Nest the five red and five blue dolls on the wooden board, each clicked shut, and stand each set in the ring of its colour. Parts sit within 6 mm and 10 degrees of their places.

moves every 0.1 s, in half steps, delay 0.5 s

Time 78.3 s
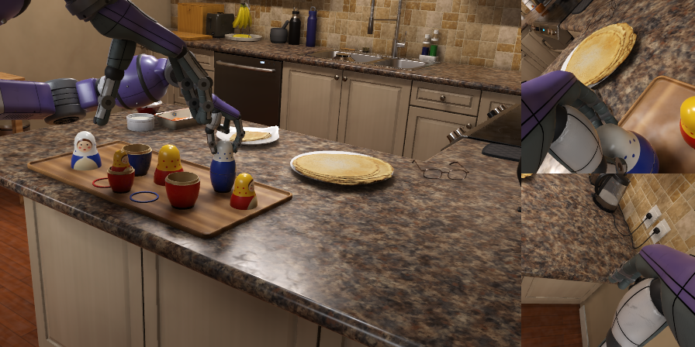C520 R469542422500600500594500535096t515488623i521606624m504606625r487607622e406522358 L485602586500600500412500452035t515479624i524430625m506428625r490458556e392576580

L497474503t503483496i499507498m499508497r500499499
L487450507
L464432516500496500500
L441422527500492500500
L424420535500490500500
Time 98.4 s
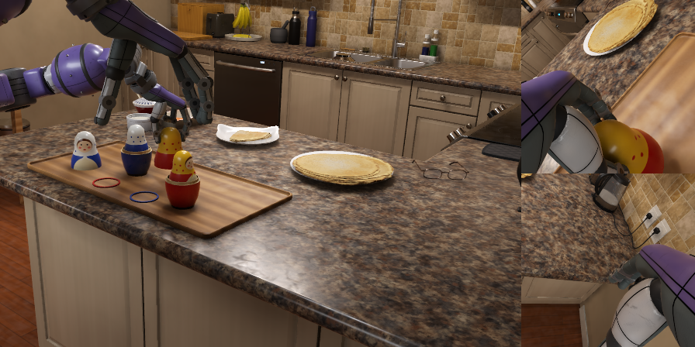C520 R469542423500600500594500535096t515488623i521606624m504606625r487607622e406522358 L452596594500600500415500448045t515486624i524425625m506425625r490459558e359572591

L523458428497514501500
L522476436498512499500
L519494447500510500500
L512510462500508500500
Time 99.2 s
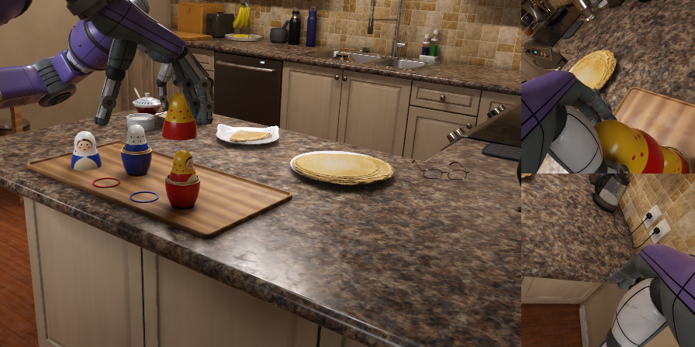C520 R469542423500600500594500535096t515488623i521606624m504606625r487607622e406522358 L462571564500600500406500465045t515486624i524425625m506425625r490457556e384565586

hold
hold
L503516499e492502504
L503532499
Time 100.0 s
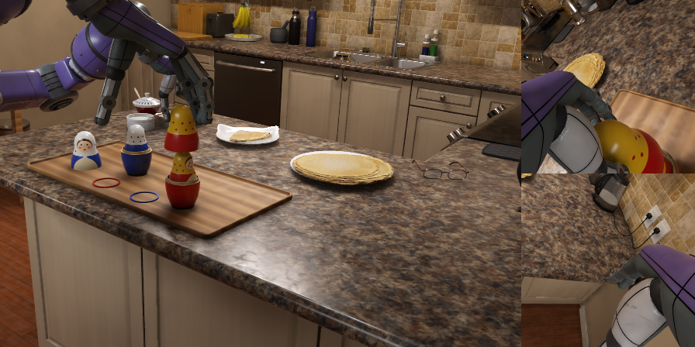C520 R469542423500600500594500535096t515488623i521606624m504606625r487607622e406522358 L464577560500600500405500468045t515486624i524425625m506425625r490457556e386568585

L500540500
L500524500
L500512500
hold
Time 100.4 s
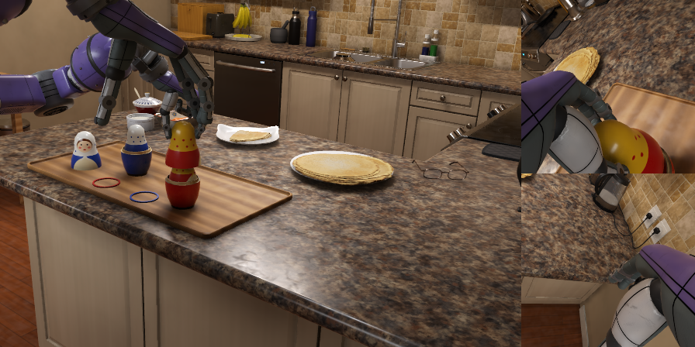C520 R469542423500600500594500535096t515488623i521606624m504606625r487607622e406522358 L464587559500600500405500468045t515486624i524425625m506425625r490457556e383572585

hold
hold
L500504500
L500508500
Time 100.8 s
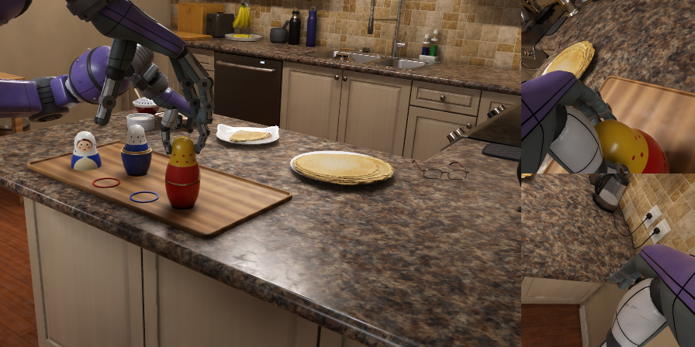C520 R469542423500600500594500535096t515488623i521606624m504606625r487607622e406522358 L464595559500600500405500468045t515486624i524426625m506425625r490457556e380576586

L500510500
L500512500
hold
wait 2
L501502498
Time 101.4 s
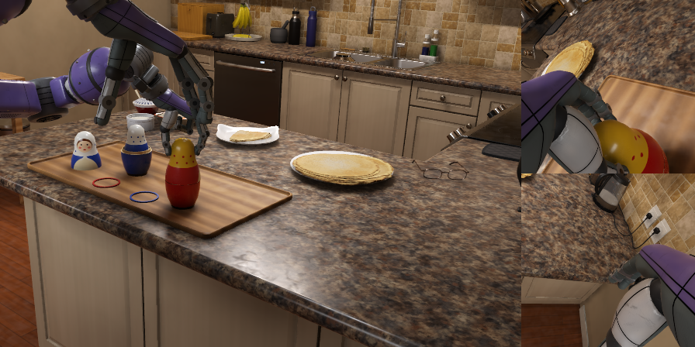C520 R469542423500600500594500535096t515488623i521606624m504606625r487607622e406522358 L464595560500600500405500468045t514486624i524426625m506425625r490457556e380576586

L500494500
L497474501
L492454506501498498500t503481497m499509498
L474450515
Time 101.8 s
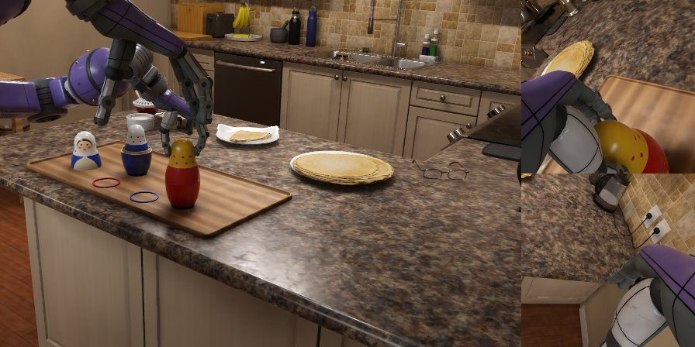C520 R469542423500600500594500535096t515488623i521606624m504606625r487607622e406522358 L464596560500600500405500468045t514486624i524426625m506426625r490457556e379577586

L456454528500496500500
L434462542499492502500
L419472552500492500500e412472525
L409480555500492500500
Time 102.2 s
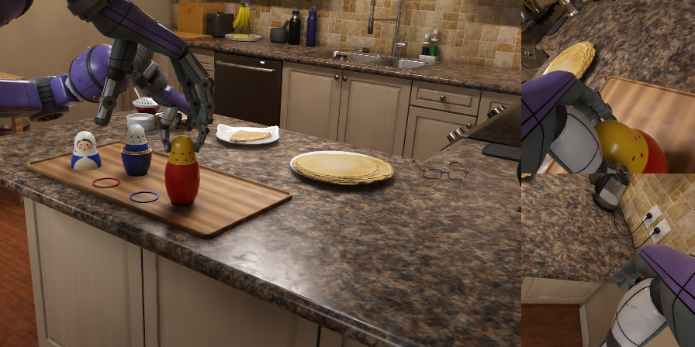C520 R470542423500600500594500535096t515488623i521606624m504606625r487607622e406522358 L463592560500600500405500468045t514486624i524426625m506426625r490457556e380576586

L406486558499490502500
L406496558499490502500t500480497
L408504557500492500500
L411510556500492500500
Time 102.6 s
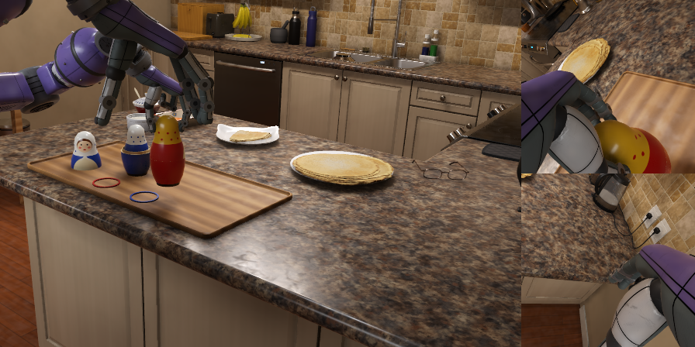C520 R470542423500600500594500535096t515488623i521606624m504606625r487607622e406522358 L452583567500600500407500464045t516486624i524426625m505426625r490457556e373571589

L416516553500492500500
L432526541499492502500e401442460
L450532530499494502500e437464467
L473536519e467478479
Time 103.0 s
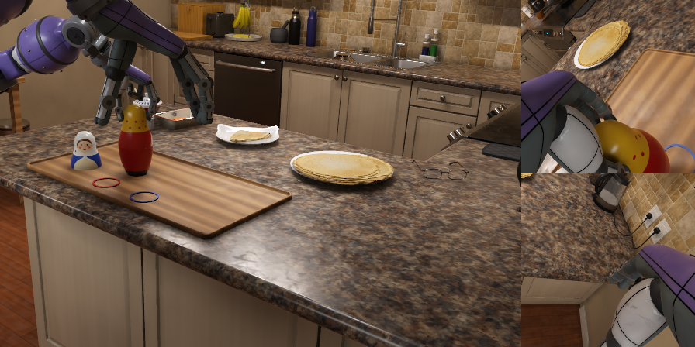C520 R469542423500600500594500535096t515488623i521606624m504606625r487607622e406522358 L432581579500600500409500458045t516486624i524426625m505426625r490457556e347564592

L489538509500498500500e482492490
L497524501
L500506500
hold
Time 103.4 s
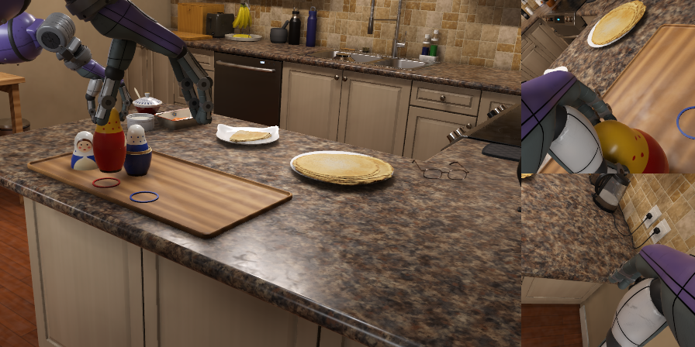C520 R469542423500600500594500535096t515488623i521606624m504606625r487607622e406522358 L415586589500600500412500453045t515486624i524426625m505426625r490457556e321549585

hold
L500498500
hold
L499502502
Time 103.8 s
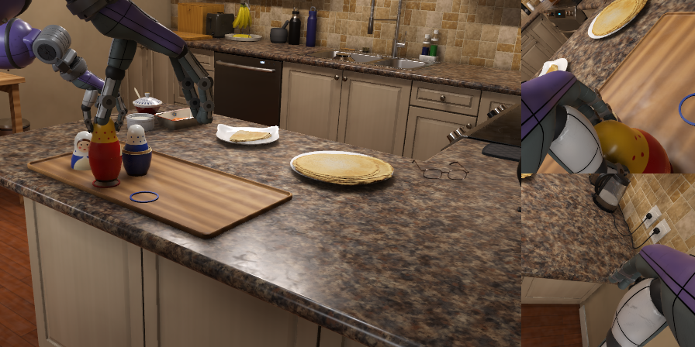C520 R469542423500600500594500535096t515488623i521606624m504606625r487607622e406522358 L413592591500600500412500452045t515486624i524426625m505426625r490457556e316547582

L499510504
L497514503
L497514501
L500510500
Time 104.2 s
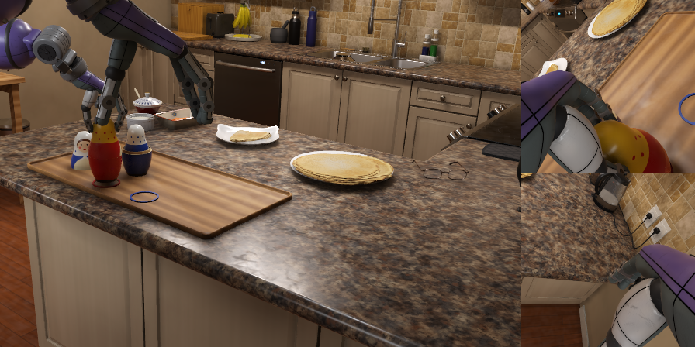C520 R469542423500600500594500535096t515488623i521606624m504606625r487607622e406522358 L413592591500600500412500452045t515486624i524426625m505426625r490457556e316547582

hold
Lt500481497m501508498
hold
hold
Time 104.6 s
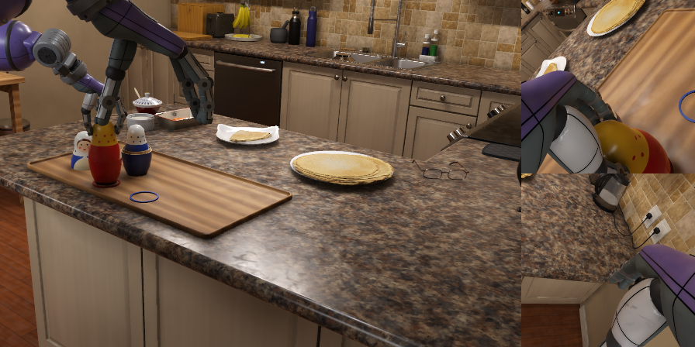C520 R469542423500600500594500535096t515488623i521606624m504606625r487607622e406522358 L412595592500600500412500452045t515486624i524426625m505426625r490457556e315547582

L500502500t500490499i499505499m500504499
L500504500t501500500i499500500m499500500
L499502502t500501500i500499500m499499500
L499496502t500501500i500498500m500498500
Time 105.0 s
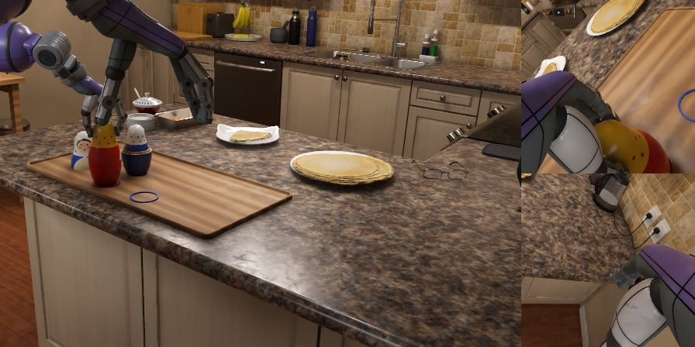C520 R469542423500600500594500535096t515488623i521606624m504606625r487607622e406522358 L412595592500600500412500452045t515486624i524426625m506426625r490457556e315547582

L500476500t500501500i500498500m500498500
L500454500t500502500i500497500m500497500
L500444500t500507500i500490500m500490500r500501504
L499446502t500508500i500488500m500488500r500502506
L491462516500494500500t500505500i500491500r500502507
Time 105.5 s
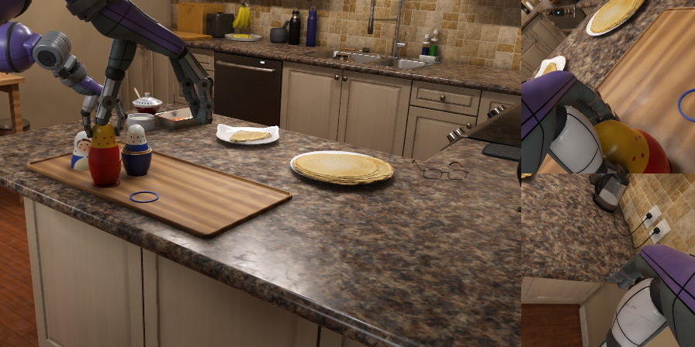C520 R469542423500600500594500535096t515488623i521606624m504606625r487607622e406522358 L412596592500600500412500452048t515488624i524425625m505425625r490457556e315547582

L479480533500488500500m501496500r500501505
L465502552500480500500r500501504
L454524567500474500500t500499500
L451540575500470500500
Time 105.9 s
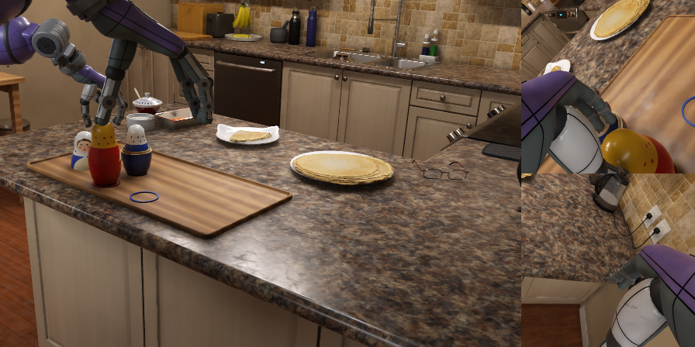C520 R469542423500600500594500535096t515488623i521606624m504606625r487607622e406522358 L412587592500600500412500452055t515491624i524420625m506421625r490457557e316547582

L451550575500470500500e478492483
L451556577502470501500e481494486
L452554573502470501500e490496493
L462544553500478500500e495500496
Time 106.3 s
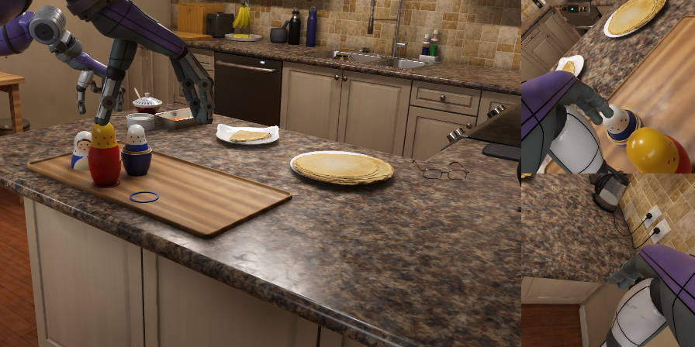C520 R469542423500600500594500535096t515488623i521606624m504606625r487607622e406522358 L408583599500600500417500444069t515496624i524412625m506412625r490460564e313545580

L476534535500486500500
L489518515
L496504505
hold
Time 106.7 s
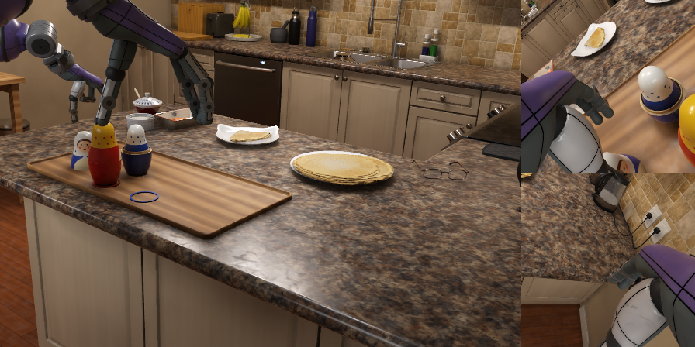C520 R469542423500600500594500535096t515488623i521606624m504606625r487607622e406522358 L397593615500600500432500427068t515495624i524412625m507412625r490460566e308542576

hold
L503516499t500498500i500502500m500503500
L503532499t500495500i500505500m500505500
L502544501m500505500
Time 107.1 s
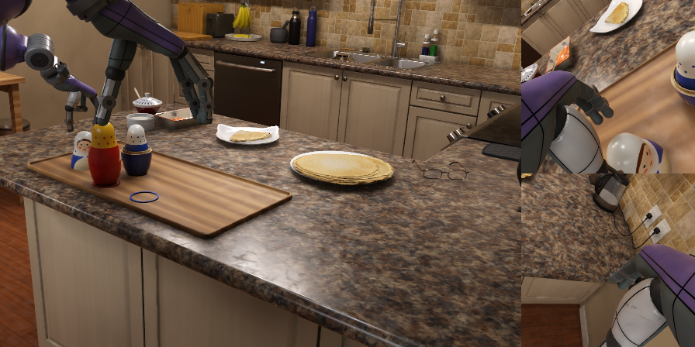C520 R469542423500600500594500535096t515488623i521606624m504606625r487607622e406522358 L391600624500600499441500420068t515495624i524412625m507412625r490460566e307542575

L500548500t500496500i500505500m500505500
L498536499t500496500i500505500m500505500
L500516500t500496500i500505500m500505500
L500506500t500496500i500505500m500505500
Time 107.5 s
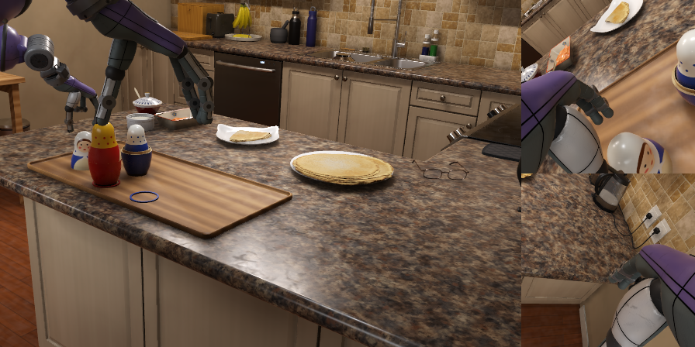C520 R469542423500600500594500535096t515488623i521606624m504606625r487607622e406522358 L391602624500600500441500420068t515495624i524412625m507412625r490460566e307542575

Lt500496500i500505500m500505500
Lt500496500i500505500m500505500
Lt500501500i500505500m499500500
Lt500497500i500501500m500501500
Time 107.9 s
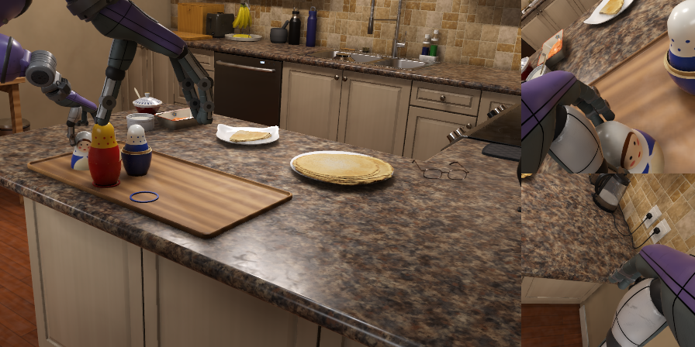C520 R469542423500600500594500535096t515488623i521606624m504606625r487607622e406522358 L391611624500600500440500420056t515490624i524418625m507419625r490460566e309543577

Lt501490499i499503499m500504499r500499499
Lt501482498i499506499m500508498r500500497
L500498500t501481497i499508498m500509497
L502494501t501481497i499510498m500510497r500500497
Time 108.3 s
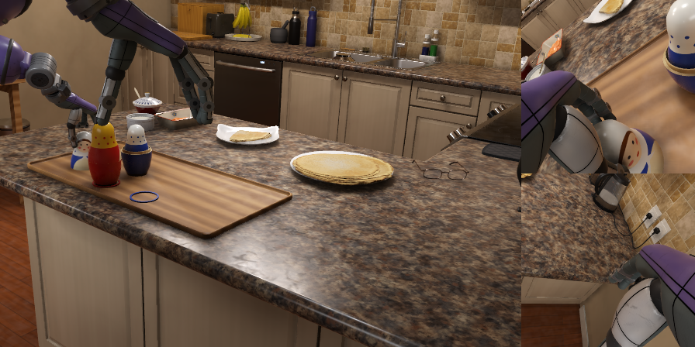C520 R469542423500600500594500535096t515488623i521606624m504606625r487607622e406522358 L391611624500600500440500420048t515487625i524424626m507423626r490460566e309543577

L507476498r500500497
L512454495
L521434492i499509499r500499497
L530422491500502500500
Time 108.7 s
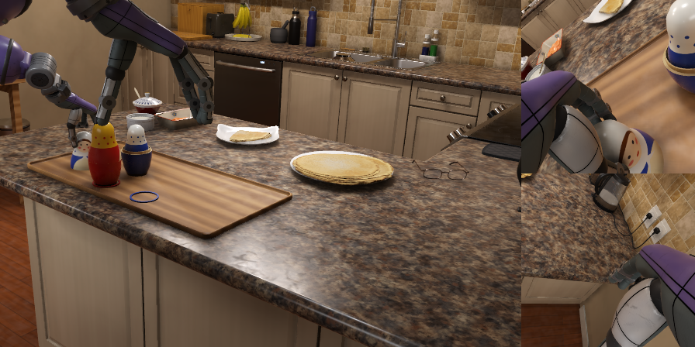C520 R469542423500600500594500535096t515488623i521606624m504606625r487607622e406522358 L391611624500600500441500420045t515485625i524425625m506424625r490460564e309543577

L544414487500504500500r500499497e523516520
L554414483500504500500e537524529
L561414479500504500500e553536538
L565422479500504500500r500499498
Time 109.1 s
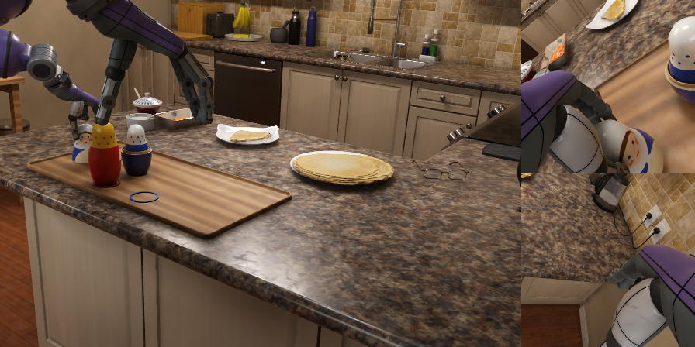C520 R469542423500600500594500535096t515488623i521606624m504606625r487607622e406522358 L393604623500600500441500420045t515485625i524425625m506424625r490460561e309543577

L567432479500504500500
L565448479500506500500
L561464479
L556480482500504500500
